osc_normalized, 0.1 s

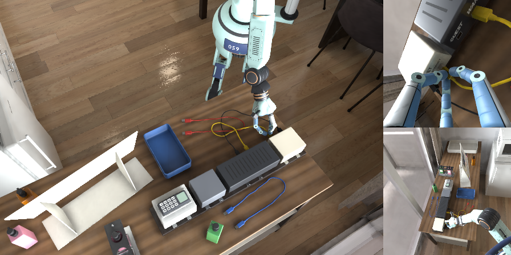R 553 230 54, 49 43 -76, -51 -57 -64, 7, tips 0 -7 143, 14 5 145, -12 4 145. Base. Camera 1274 105 1190, -49 -14 -86, -28 96 0

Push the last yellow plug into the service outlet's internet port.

[0.010, 0.010, -0.001, 0.000, 0.000, 0.000, 1.00, 0.000, 0.000, 0.000, 0.000, 0.000, 0.000, 0.000, 0.000, 0.000, 0.000, 0.000, 0.000]
